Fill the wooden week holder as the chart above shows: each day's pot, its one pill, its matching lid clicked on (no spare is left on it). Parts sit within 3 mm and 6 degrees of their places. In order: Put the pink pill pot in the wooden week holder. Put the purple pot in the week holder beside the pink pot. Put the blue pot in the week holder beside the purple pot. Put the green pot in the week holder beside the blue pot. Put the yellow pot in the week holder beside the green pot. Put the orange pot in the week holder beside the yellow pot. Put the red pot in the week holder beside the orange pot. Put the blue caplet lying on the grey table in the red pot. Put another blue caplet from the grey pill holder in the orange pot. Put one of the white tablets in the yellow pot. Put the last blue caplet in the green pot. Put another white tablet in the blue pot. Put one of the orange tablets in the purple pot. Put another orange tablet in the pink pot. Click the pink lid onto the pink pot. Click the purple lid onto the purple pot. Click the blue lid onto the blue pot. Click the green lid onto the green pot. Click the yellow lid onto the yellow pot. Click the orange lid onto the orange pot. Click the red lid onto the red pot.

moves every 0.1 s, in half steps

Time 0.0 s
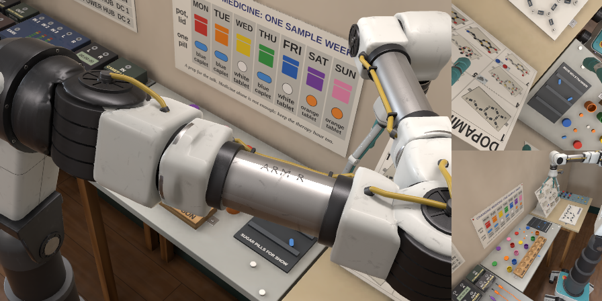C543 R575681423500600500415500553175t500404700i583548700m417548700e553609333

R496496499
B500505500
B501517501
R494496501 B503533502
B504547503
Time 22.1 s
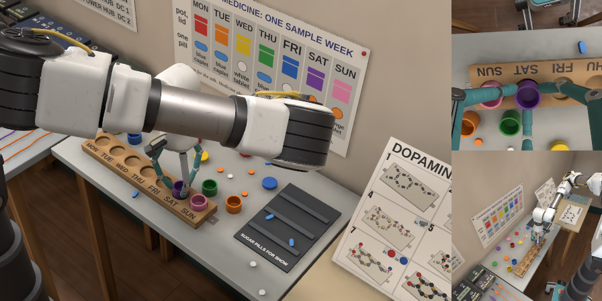C543 R481742473500600500471500596032t500479699i520512699m480512699e529636403

hold
hold
R498500500
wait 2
Rt500508498i490495497m510493497
Rt500501500i500500501m500500501
R498498500t500499500i501500500m499500500
Rt500499500i501501500m499501500
Rt500498499i501501499m499501499
Rt500498500i502501500m498501500
Rt500490500i507504500m492504500
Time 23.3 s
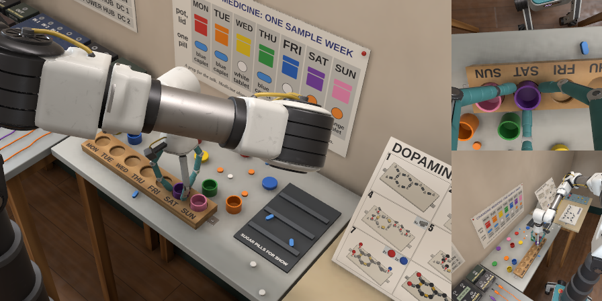C543 R481743473500600500472500596038t500476698i522513699m477514699e529637403

Rt500490501i507504501
hold
Ri503501500
hold
Ri501500500
R498496500
R498494500
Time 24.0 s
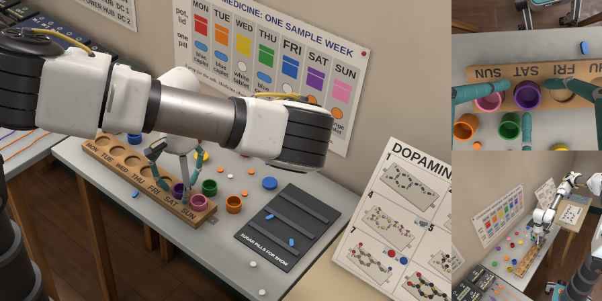C543 R481743473500600500472500596056t500466699i530517700m470517699e529637403

R498482500
R496462499
R487444516
R469436545500498500500e502480541
R448446575e492490580
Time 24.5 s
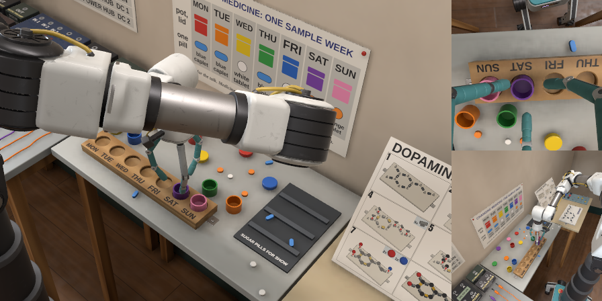C543 R479735476500600500471500596056t500466699i530517700m470517699e529634404

R433464599500496500500e480502608
R425480609e468514620
R422490615500496500500e459518622
R422494615e453514621
R422496615
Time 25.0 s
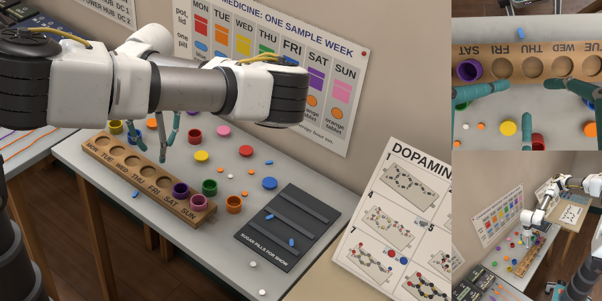C543 R465732498500600500469500595056t500466699i530517700m470517699e523636428

R424496617502496500500
R422498617
R424506613
R425520607500496498500
R440538588
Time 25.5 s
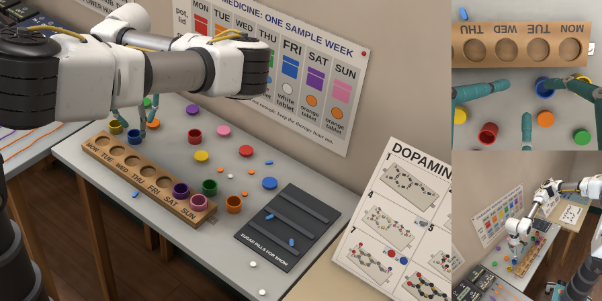C543 R451734520500600500467500594056t500466699i530517700m470517699e510640450

R458552557
R478550528
R492534511
hold
R498504500502500500500
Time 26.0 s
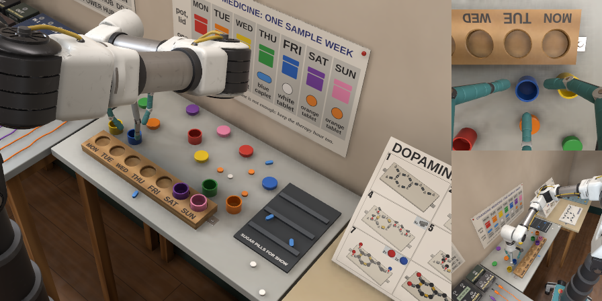C543 R448741526500600500466500594056t500466699i530517700m470517699e502644456

hold
hold
hold
R496518499t500505500i495497500m504498501e498502500
R496534497t500511500i490494500m509495501
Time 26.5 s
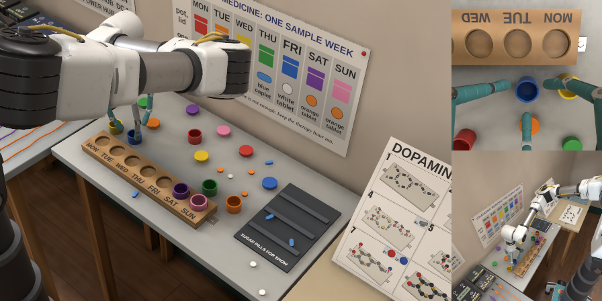C543 R448742526500600500466500594051t500469699i527516700m472516700e502645456

R496536497t500512500i490494500m510494500
Rt500506500i495497500m506497500
Rt500505499i494496498m507496498
Rt500510496i486492495m514492495
Rt500516494i479488492m521487492
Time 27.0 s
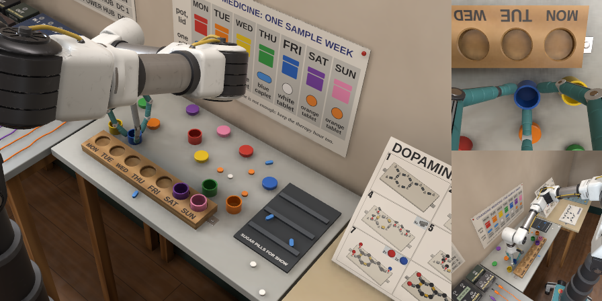C543 R447746525500600500466500594033t500478699i520511699m480512699e501646456

hold
Rt500515496
Rt500514496
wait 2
R498476500
R499452496
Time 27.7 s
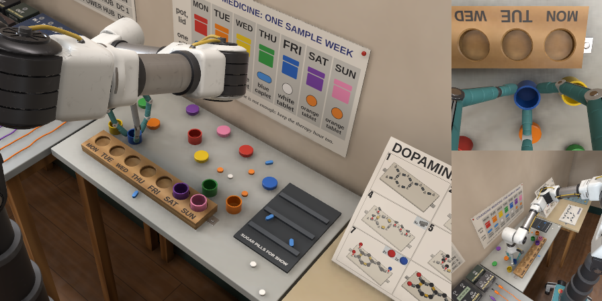C543 R447745525500600500466500594032t500479698i519511699m480512699e501646456

R508426479
R521414455
R537428426
R551452400e576468417
R558476385e577476401
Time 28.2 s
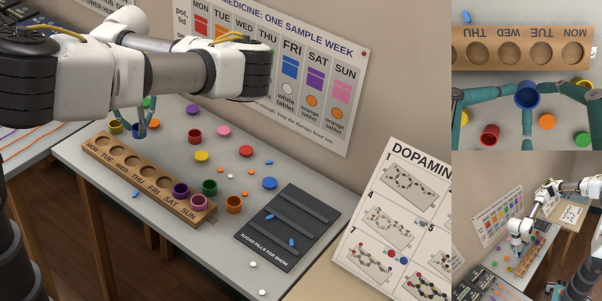C543 R454732514500600501466499594032t500479698i519511699m480512699e511640448

R561490378e573480390
R562496374e566484385
R562502376
R558514381
R552528392
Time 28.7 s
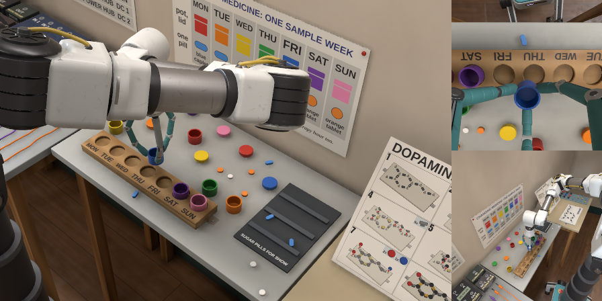C543 R466733490500600501466499594032t500479698i519511699m480512699e524637426

R538540422
R522548451
R508546479
R500542492
R498528498
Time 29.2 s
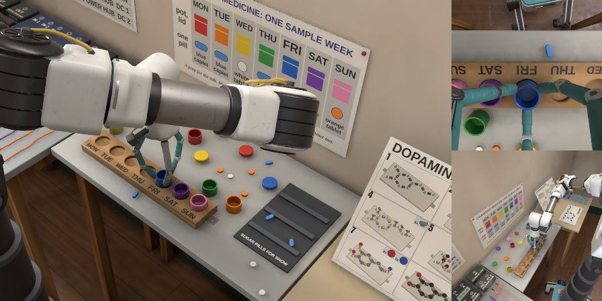C543 R470742482500600500466500594032t500479698i519511699m480512699e526640416

Rm519486492
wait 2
R498500500t500511497i485492495m515490495
Rt500504499i495497499m505497499
Rt500499500i501500500m500501500
Rt500499500i501501500m499501500
Rt500498500i502501500m499501500
Rt500498500i502501500m498501500
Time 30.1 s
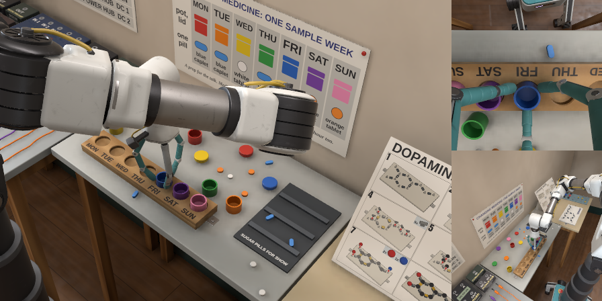C543 R470743482500600500466500594037t500476698i521512699m478513699e525641416

Rt500494500i505503500m495502500
Rt500492500i507504500m493503500
Rt500493501m494503500
Rt500495501i504502500
hold
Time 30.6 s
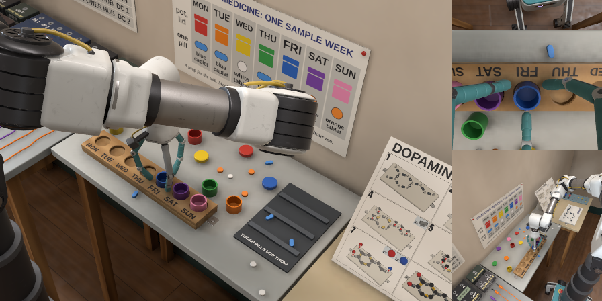C543 R470743482500600500466500594055t500466699i529517699m470517699e525641416

R498496500
hold
R496494499
R496490499
R498474500
R504456499e512472490
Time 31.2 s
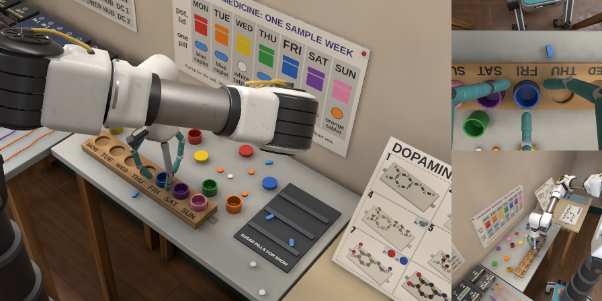C543 R470741482500600500466500594055t500466699i529517699m470517699e526640416

R529442498e522456472
R562438494e525446456
R593452492e527446438
R612474490
R618504489
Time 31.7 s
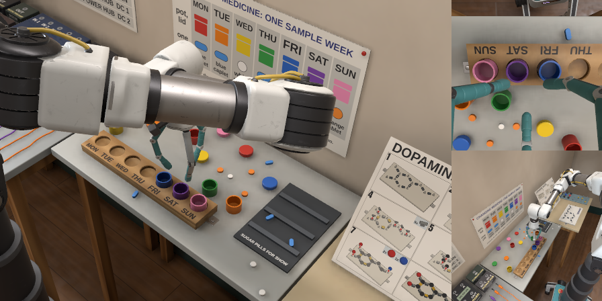C543 R485733481500600500466500594055t500466699i529517699m470517699e530631408

R612526490
R581544492
R546552495
R517542497
hold
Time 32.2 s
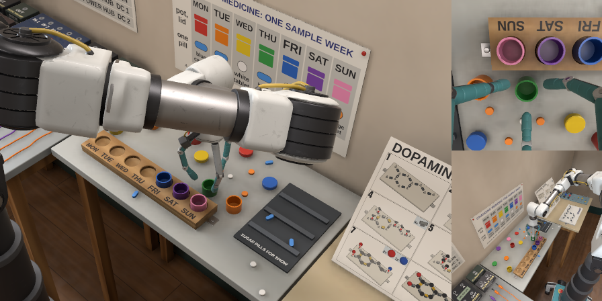C543 R498741480500600500466500594056t500466699i529517699m470517699e530631402

hold
hold
hold
hold
R498516500t500505500i496498500m504498500
R498532500t500511500i491495500m509495500
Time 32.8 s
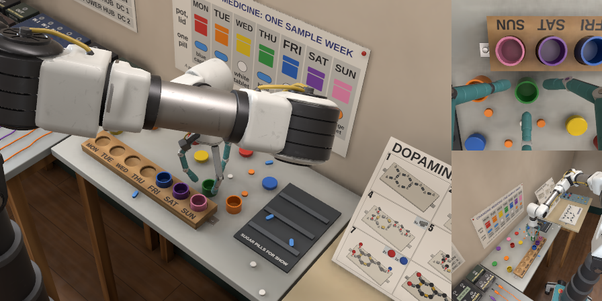C543 R498743480500600500467500594051t500469699i528516699m472516699e530632402

R498534500t500512500i490495500m510495500
R498522500t500510500i491495500m510495500
Rt500504499i496497499m505497499
Rt500508497i488493496m511493496
Rt500514495i480489493m519489493
Rt500515495i480489493m520489493
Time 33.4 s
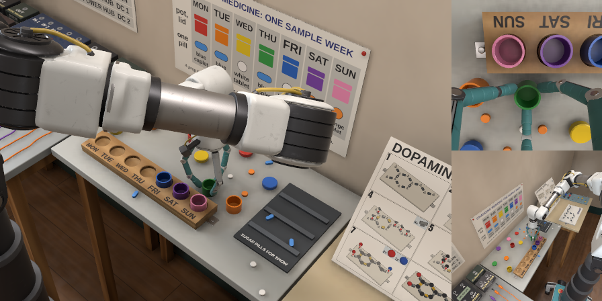C543 R498746480500600500466500594032t500479698i520511699m480512699e529635403

hold
Rt500513496
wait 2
R498474500
R494450501e508476491
R472422507e510464500
R446414514
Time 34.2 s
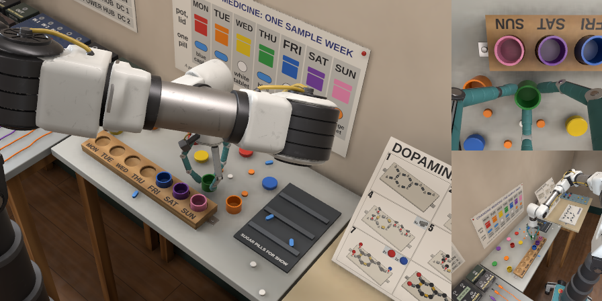C543 R497741480500600500466500594032t500479698i520511699m480512699e530632403

R412430523
R385454532
R368478537
R362492540i479490493m520489493
R364510538e465540595
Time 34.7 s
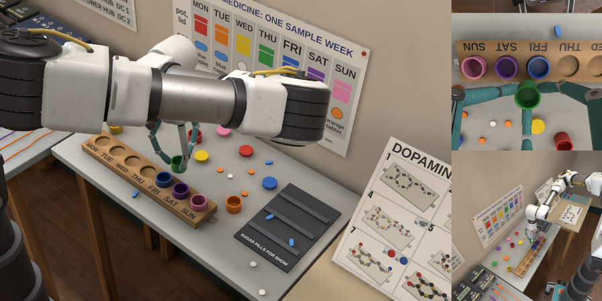C543 R477732486500600500466500594032t500479698i520512699m480512699e528633415

R375524534
R407540524
R442548515
R473550505
R489542502
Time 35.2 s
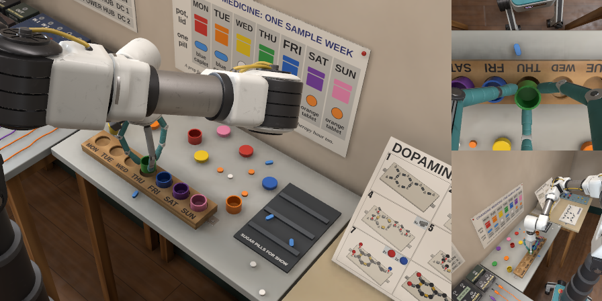C543 R460739491500600500467500594032t500479698i520512699m480512699e521642428

R494530499
hold
hold
hold
Rt500509498i485492495m516493495
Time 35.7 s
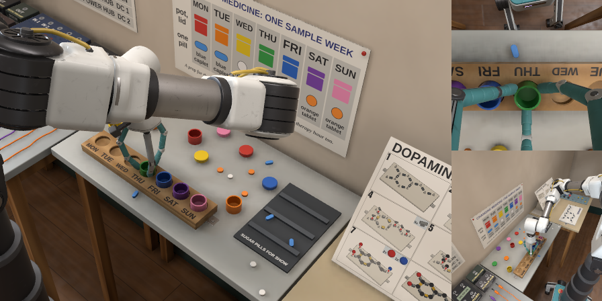C543 R460743491500600500466500594033t500478699i520512699m479512699e520644428

R498500500t500503500i495497499m505497499
Rt500499500i501500500m499500500
Rt500499500i501501500m499501500
Rt500498500i501501500m499501500
R498498500t500498500i502501500m498501500
Rt500494500i505503500m495503500
Rt500491500i507504500m493504500
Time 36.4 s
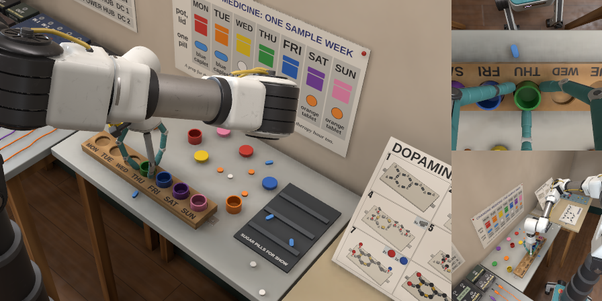C543 R460743491500600500466500594044t500473699i525515699m475514699e520644428

Rt500492500
Rm497502500
Rt500498500i502501500
hold
Rt500499501
R498496500
R498490500
R496472499
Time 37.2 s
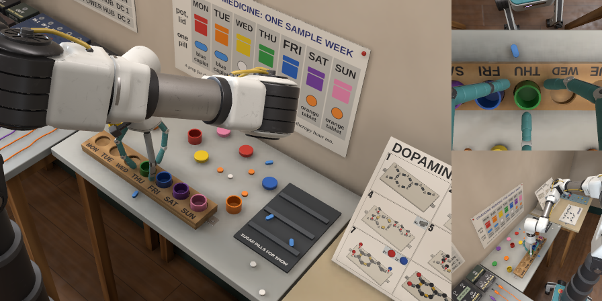C543 R460743491500600500466500594056t500465700i530518699m471517699e520644428

R493452505
R478440530
R462438560e482476560
R444454589e464480589
R436472607
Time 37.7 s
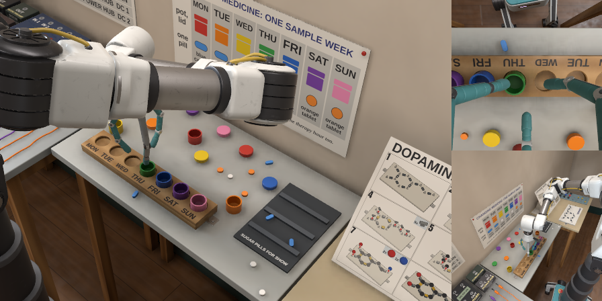C543 R456733498500600500467500594056t500465700i530518699m471517699e518640436

R430486615
R427494618
R427496620
R427500618
R428512614
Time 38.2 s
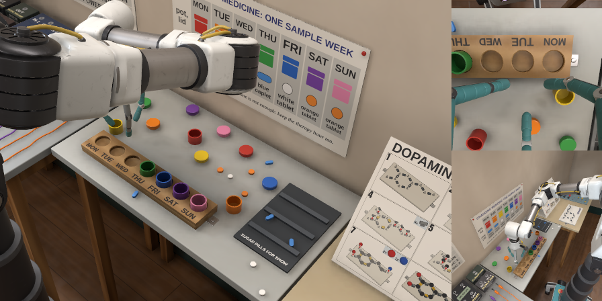C543 R442732521500600499466500594056t500465700i530518699m471517699e504641456

R434528603
R451546574e426520553
R471554543
R486542518
R495526503
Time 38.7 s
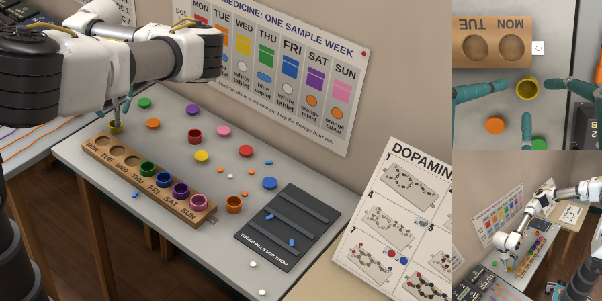C543 R434740535500600499466501594056t500466700i530518699m471517699e490644467

hold
hold
hold
hold
R498516498t500506500i496497501m504498501
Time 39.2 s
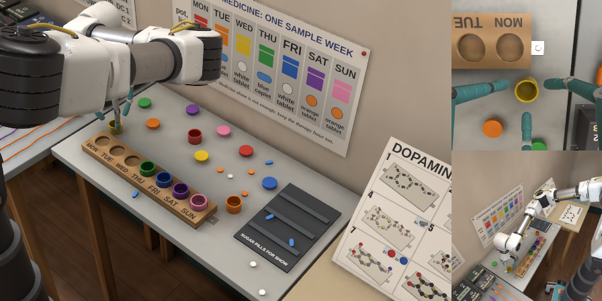C543 R434742535500600500466500594056t500466700i530518699m471517699e490645466

R498532498t500512500i491495501m509495501
R498534498t500512500i490494500m510494500
Rt500501500i494497500m505497500
R496510499t500505499i493496498m507496498
Rt500512496i486492495m515492495
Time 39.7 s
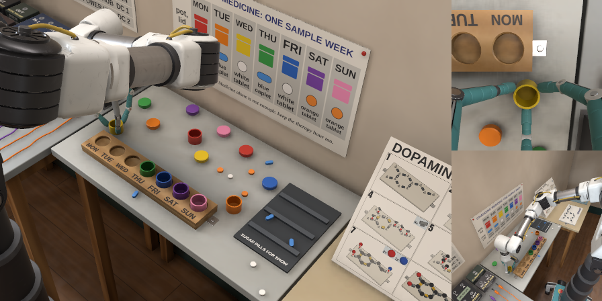C543 R434746535500600500466500594034t500476700i520512699m479512700e489648466

Rt500519494i479488492m522488492
hold
R498498500t500516495m521487492
Rt500515496i480488493
Rm521486492
hold
R498494500
R498476500
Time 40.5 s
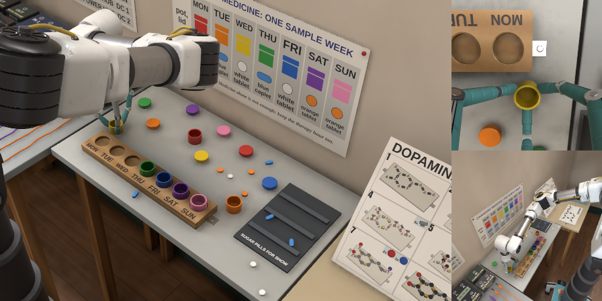C543 R434746535500600500466500594032t500478699i519512699m480512699e488648466

R499452496
R507426477
R518416453
R532428421e579462453
R544454394
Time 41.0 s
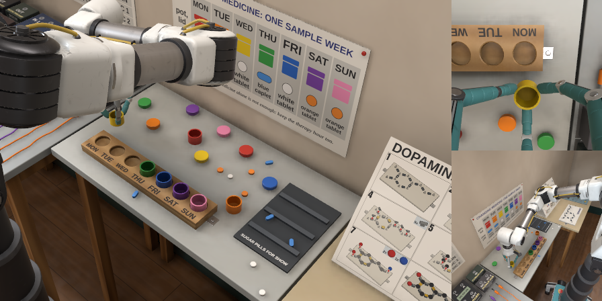C543 R437734528500600501466499594032t500478699i519512699m480512699e496643462

R551478378
R552492374
R551510378
R545528389
R533542419
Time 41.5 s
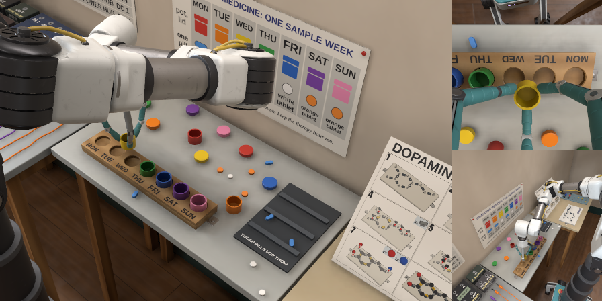C543 R447735505500600501466499594032t500478699i519512699m480512699e512642445

R518548451
R507548477e504516482
R498542491
R496528497
hold
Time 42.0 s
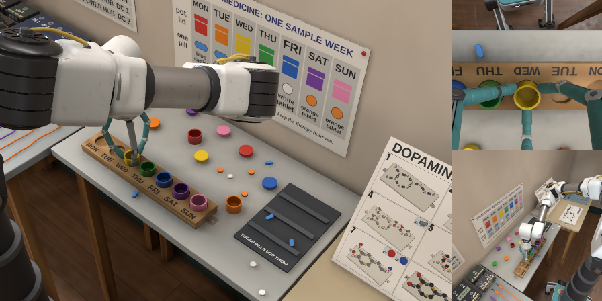C543 R449743500500600500466500594032t500478699i519512699m480512699e513645440

hold
R498500500
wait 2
Rt500508498i490495497m511493497
Rt500501500i500500501m500500501
Rt500499500i501500500m499500500
Rt500498500i501501500m499501500
Ri501501499m499501499
Rt500498500i502501500m498501500
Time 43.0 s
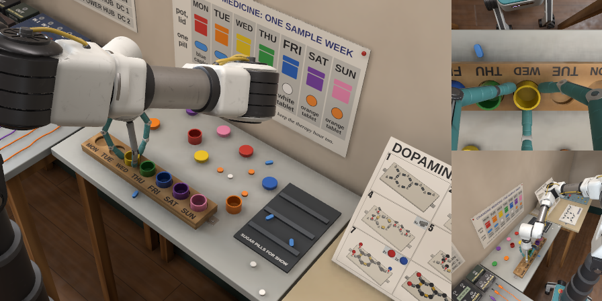C543 R449743500500600500466500594037t500476699i521513699m478513700e513646440

Rt500492500i507504500m493504500
Rt500491500i508504500m492504500
Ri506503500m494503500
hold
R498496500
Ri501500500
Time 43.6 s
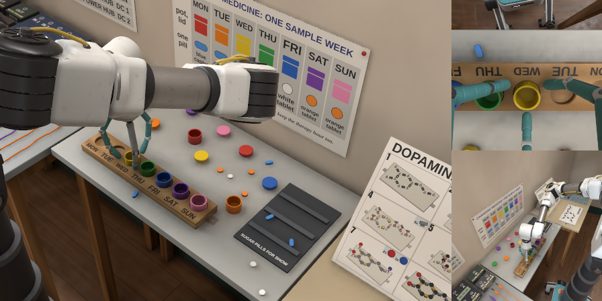C543 R449743500500600500466500594055t500466699i529517699m471517699e513646440

R498494500
hold
R498480500
R500456498
R521440488
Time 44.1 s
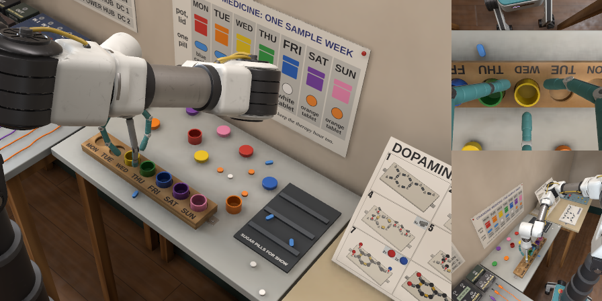C543 R449739500500600500466500594055t500466699i530517699m471517699e514644440

R555436468
R592450449
R617466436
R628484430e561454378
R631494426e554452374
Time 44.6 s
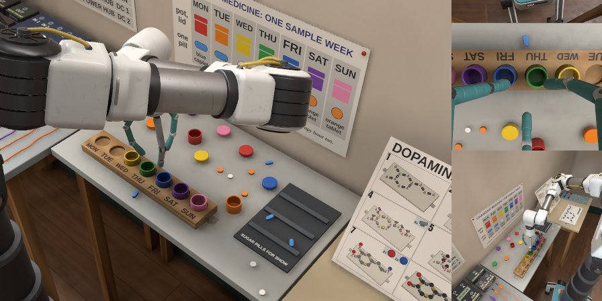C543 R468732490500600500466500594055t500466699i530517699m471517699e524637425

R633496427
R633496427
R633498427
R633498427
R633504429
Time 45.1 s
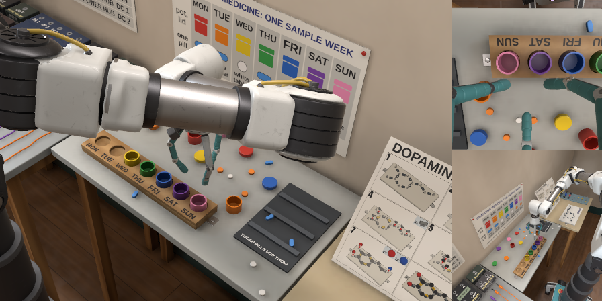C543 R495732476500600500466500594055t500466699i530517699m471517699e531628400

R630514430
R608532440
R571552459e498498459
R537554477e498504487
R514540491e498508498
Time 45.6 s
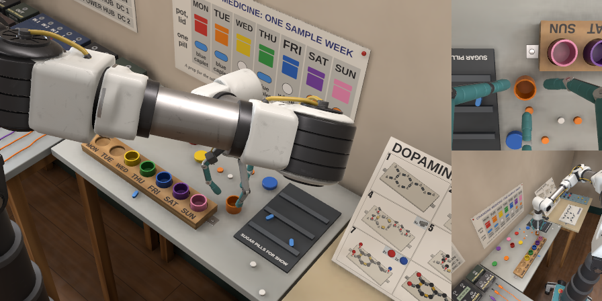C543 R512740467499600500466500594055t500466699i530517699m471517699e532626387

Re500502500
hold
hold
hold
hold
R498516502t500505500i496497500m505497500
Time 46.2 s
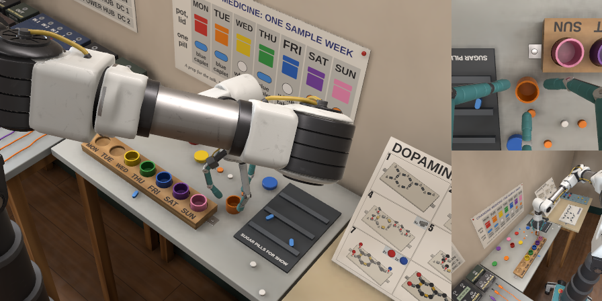C543 R512742467500600500466500594055t500466699i530517699m471517700e532626388

R498530500t500510500i491495500m510494500
R498532500t500511500i490494500m510494500
R498522500t500510501i491495501m504497500
R496508499t500504500i496498500m504497500
Rt500504499i494496498m508496498
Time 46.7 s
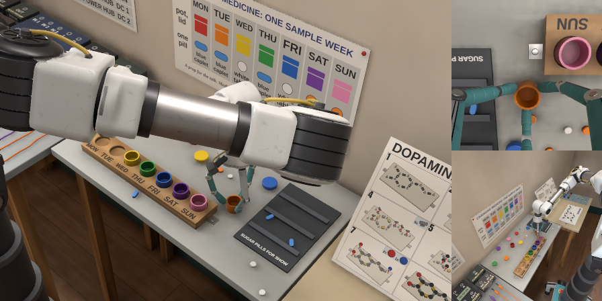C543 R512746467500600500466500594035t500478700i521512700m479512700e531628389

Rt500509496i486491494m517491494
Rt500515495i479488492m523487491
Rt500515495m522488492
hold
hold
